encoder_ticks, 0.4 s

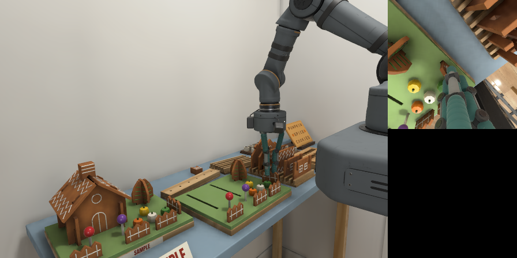R joints 79 -77 44 114 -6 28 -10, 428 -165 70, -3 1 -100, 1 -100 -1, 13. Torso joints 855. Base. Camera -9 572 381, 72 -66 -19, -68 -73 -4
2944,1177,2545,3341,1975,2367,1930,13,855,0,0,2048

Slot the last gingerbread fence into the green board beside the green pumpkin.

2993,1127,2547,3382,2018,2254,1948,8,855,0,0,2048
